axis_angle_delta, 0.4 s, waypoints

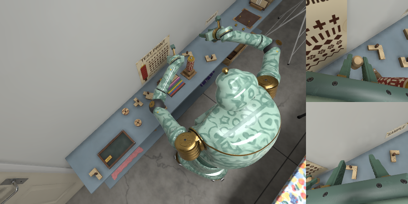R 589 -330 259, 77 -9 -63, -12 -99 0, 59. L 625 -113 148, 57 -43 -70, -60 -80 0, 25. Base. Camera 29 382 1182, 36 -15 -92, -57 -82 -9

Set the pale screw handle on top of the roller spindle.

right position: 0.0 0.0 0.0; rotation: -0.01 -0.67 -0.74 0.7
left position: -3.7 -4.0 7.6; rotation: 0.02 0.22 0.98 2.0; gripper: 1.9
base: 0.0 0.0 0.0
